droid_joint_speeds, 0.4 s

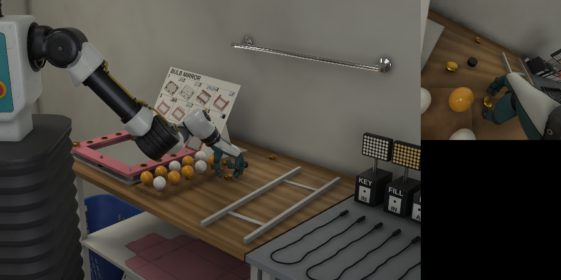R joints -6 43 83 6 -69 81, 347 -602 21, 0 0 -100, 26 -97 0, 38, tips 15 20 124, 24 73 126, 6 73 125, -10 41 66, -21 39 59. Torso joints 399. Base. Camera -1443 -607 779, 94 3 -34, 3 -100 -1

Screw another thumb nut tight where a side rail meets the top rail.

[0.02, -0.02, -0.04, -0.02, 0.02, -0.01, 0.67, 0.001, 0.013, 0.000, 0.000, -0.015, 0.000, 0.001, -0.015, -0.001, 0.000, 0.000, 0.000, 0.000, 0.000, 0.000, 0.000, 0.000, 0.000, 0.000]
